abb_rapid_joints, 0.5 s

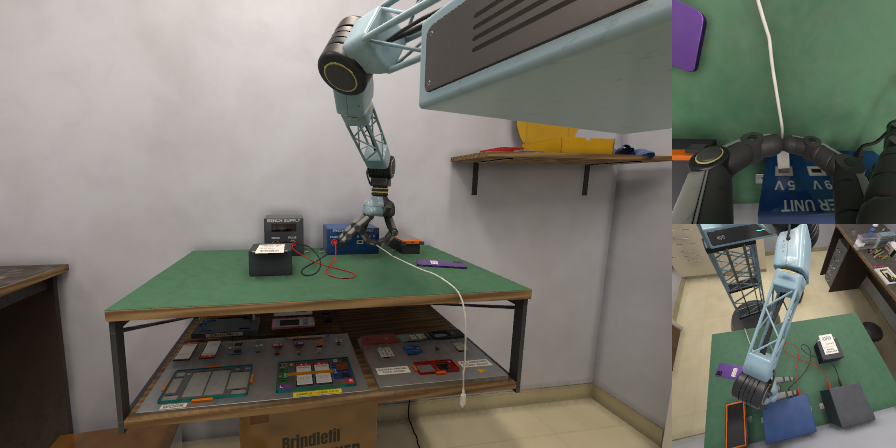R joints -19 86 -59 71 -103 -64 56, 861 -125 866, 1 5 -100, 24 97 5, 0, tips 0 -13 159, 30 126 155, 0 7 161, -30 127 155. Torso joints 695. Camera -81 423 1076, 92 -38 -12, -38 -92 1
MoveAbsJ [-19.4,86.0,-58.6,70.8,-102.9,-63.6,56.5], vmax, fine, tool0;
g_MoveTo 0.0;
Set_thumb [0.0,-12.8,158.6];
Set_index [30.3,126.4,155.3];
Set_middle [0.0,6.8,161.4];
Set_ring [-30.3,126.6,155.0];
Set_torso [695.1];

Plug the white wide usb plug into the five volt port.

MoveAbsJ [-19.7,85.8,-58.5,71.5,-102.7,-63.2,55.9], vmax, fine, tool0;
Set_thumb [0.0,-5.3,154.0];
Set_index [30.3,126.5,155.2];
Set_middle [0.0,-5.3,154.0];
Set_ring [-30.3,126.7,154.9];
